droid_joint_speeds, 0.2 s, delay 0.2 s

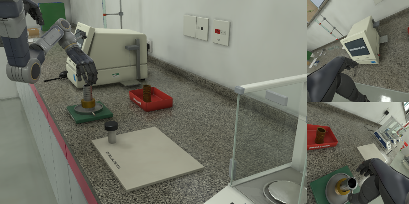R joints -30 23 14 84 -44 -115 97, 444 -196 159, 0 1 -100, -9 -100 -1, 64, tips 16 7 125, 21 86 126, 4 86 126, -13 87 121, -27 89 109. L joints -54 59 57 112 -44 -98 -30, 492 142 370, 0 0 -100, -100 0 0, 96, tips 15 12 123, 21 -106 124, 4 -106 125, -13 -107 122, -28 -104 102. Torso joints 828. Base. Camera -598 -1092 550, 82 45 -35, 48 -88 -1

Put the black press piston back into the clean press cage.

[0.14, -0.63, 0.03, 0.72, 0.17, 0.29, -0.52, 0.34, 0.000, 0.000, 0.000, 0.000, 0.000, 0.000, 0.000, 0.000, 0.000, 0.000, 0.000, 0.000, 0.000, 0.000, 0.000, 0.00, 0.00, 0.00, 0.00, 0.00, 0.00, 0.00, 0.00, 0.000, 0.000, 0.000, 0.000, 0.000, 0.000, 0.000, 0.000, 0.000, 0.000, 0.000, 0.000, 0.000, 0.000, 0.000, 0.000, 0.000, 0.000, 0.00]
